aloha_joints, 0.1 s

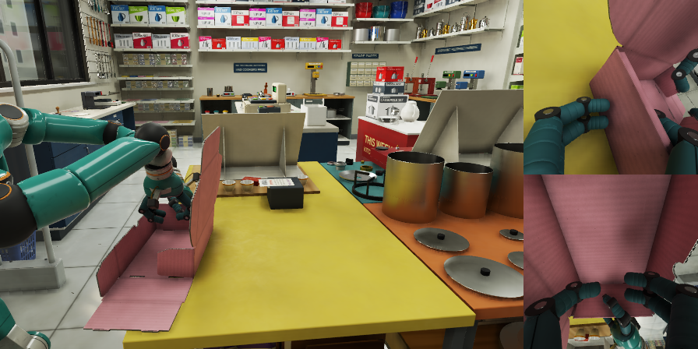R joints 93 38 -52 83 -97 85 67, 563 1 898, 5 34 -94, -99 12 -1, 28, tips 0 -21 129, 12 24 130, -12 24 130. L joints 76 66 -65 96 -75 23 -83, 606 100 846, 42 -73 -53, -50 -68 54, 24, tips 0 31 129, 12 -9 129, -12 -10 128. Torso joints 414. Base. Camera 713 -809 1254, 9 95 -29, 100 -10 0
[1.318, 1.145, -1.130, 1.677, -1.307, 0.395, -1.442, 0.19, 0.000, 0.031, 0.129, 0.012, -0.009, 0.129, -0.012, -0.010, 0.128, 1.624, 0.671, -0.902, 1.453, -1.694, 1.482, 1.176, 0.22, 0.000, -0.021, 0.129, 0.012, 0.024, 0.130, -0.012, 0.024, 0.130, 0.414, 0.000, 0.000, 0.000]

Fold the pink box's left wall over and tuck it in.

[1.288, 1.122, -1.140, 1.665, -1.329, 0.360, -1.477, 0.07, 0.000, 0.024, 0.129, 0.012, -0.009, 0.129, -0.012, -0.008, 0.129, 1.500, 0.652, -0.854, 1.439, -1.706, 1.294, 1.099, 0.19, 0.000, -0.022, 0.129, 0.012, 0.019, 0.131, -0.012, 0.020, 0.131, 0.413, 0.000, 0.000, 0.000]
